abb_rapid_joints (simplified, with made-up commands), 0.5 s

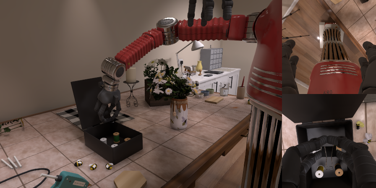R joints 95 27 -120 74 -100 66 12, 643 -260 133, 22 -26 -94, -75 -66 0, 0, tips 18 -8 142, 18 2 140, -18 18 146, -18 -19 146. L joints 123 27 -81 113 -55 99 1, 325 59 500, 0 0 -100, 0 -100 0, 126, tips 18 74 147, 18 -74 147, -18 -74 147, -18 74 147. Torso joints 504. Camera 479 542 448, 1 -97 -26, -100 0 -2
T_ROB_R: MoveAbsJ [95.0,27.0,-120.4,74.1,-100.2,66.1,11.9], v10, fine, tool0;
T_ROB_R: g_MoveTo 0.0;
T_ROB_R: Set_thumb [18.4,-8.1,141.7];
T_ROB_R: Set_index [18.4,2.3,139.8];
T_ROB_R: Set_middle [-18.4,18.0,146.3];
T_ROB_R: Set_ring [-18.4,-19.1,146.3];
T_ROB_L: MoveAbsJ [122.8,27.5,-80.6,113.2,-54.6,99.4,1.1], v10, fine, tool0;
T_ROB_L: g_MoveTo 126.1;
T_ROB_L: Set_thumb [18.4,74.0,146.6];
T_ROB_L: Set_index [18.4,-74.0,146.6];
T_ROB_L: Set_middle [-18.4,-74.0,146.6];
T_ROB_L: Set_ring [-18.4,74.1,146.5];
Set_torso [504.2];

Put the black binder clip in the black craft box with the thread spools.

T_ROB_R: MoveAbsJ [93.2,25.7,-120.1,69.1,-100.6,63.6,5.7], v50, fine, tool0;
T_ROB_R: g_MoveTo 8.2;
T_ROB_R: Set_thumb [18.4,-11.3,143.0];
T_ROB_R: Set_index [18.4,6.4,141.7];
T_ROB_R: Set_middle [-18.4,3.8,141.4];
T_ROB_R: Set_ring [-18.4,-4.8,141.2];
